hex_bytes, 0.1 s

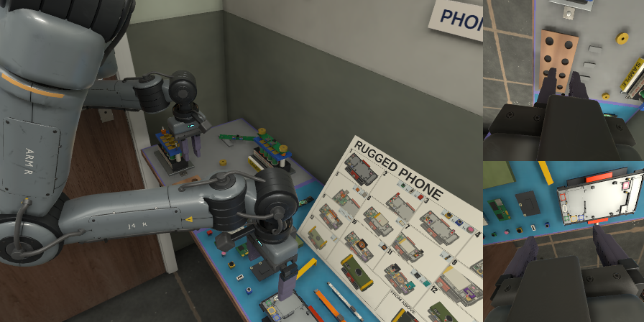R 46 571 389, 0 100 0, 51 0 -86, 94. L -155 561 781, 0 100 1, 86 0 51, 25. Base. Camera 1497, -1 60 80, 100 2 0

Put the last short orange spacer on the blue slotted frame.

80080080080080080000070185A890800800800BC1800800800
